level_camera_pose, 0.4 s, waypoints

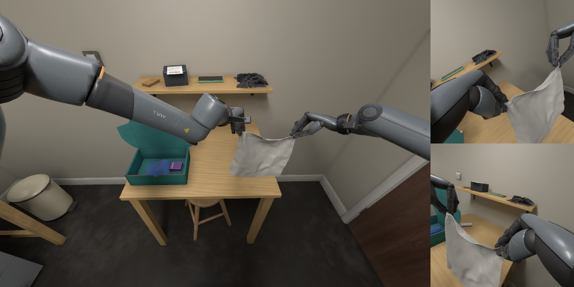R 300 381 475, -54 84 9, -26 -27 93, 0, tips 15 42 123, 24 49 125, 6 51 125, -13 48 121. L 94 367 474, 32 94 11, -29 21 -93, 0, tips 14 -43 123, 24 -49 125, 6 -50 126, -13 -47 121. Base. Head 0 42. Camera 1451, 0 67 74, 100 0 0
R575595369446584509474473593000t500500500i500500500m500500500r500500500 L524592368532594511471521407000t500500500i500500500m500500500r500500500 B500500500 E500500

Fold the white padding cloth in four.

R576594368454589504466478592000t506528487i498483492m500489495 L523593368532594511467522408000t507472487i498518492m500512494r499500500
